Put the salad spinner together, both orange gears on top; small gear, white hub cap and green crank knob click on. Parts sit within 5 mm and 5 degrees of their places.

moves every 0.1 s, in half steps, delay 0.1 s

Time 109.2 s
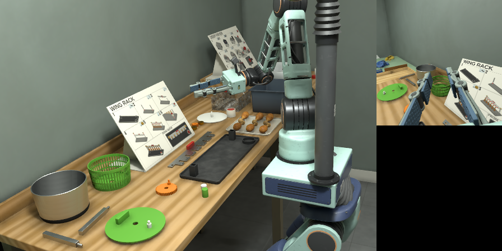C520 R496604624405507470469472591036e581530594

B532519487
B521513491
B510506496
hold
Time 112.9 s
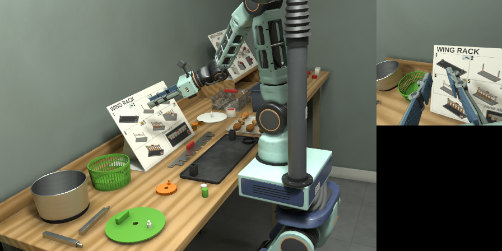C520 R455612628410541516511486598036e555523567

R443508483486528476500
R447514479486530480500
R453520478487530483500
R458524476487530483500
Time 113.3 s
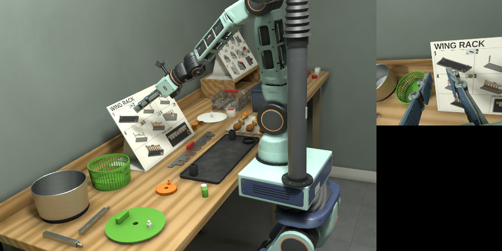C520 R442614623423557528530493595036e555523563

R466526478489526487500
R473528480490524490500
R475536476489528491500e452508491
R473542471489532491500
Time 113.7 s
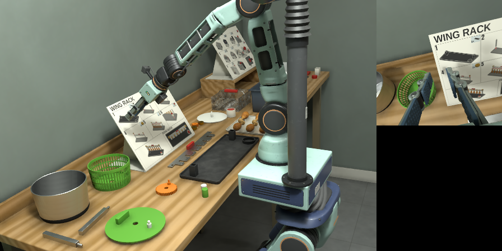C520 R435620618436567537548498588036e548524564

R474546464488534493500
R481548466488534493500
R483552465488532493500
R485554461489532496500
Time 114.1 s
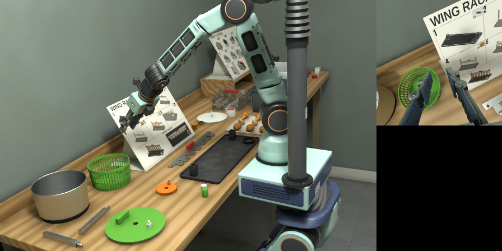C520 R430631610450574545569502573036e535527561

R489546466490528497500
R493534475492520498500
R498520487496510500500
hold
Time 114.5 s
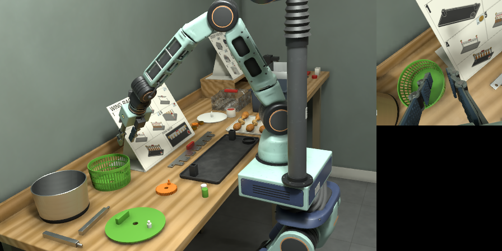C520 R428640604461579548581505558036e524531559

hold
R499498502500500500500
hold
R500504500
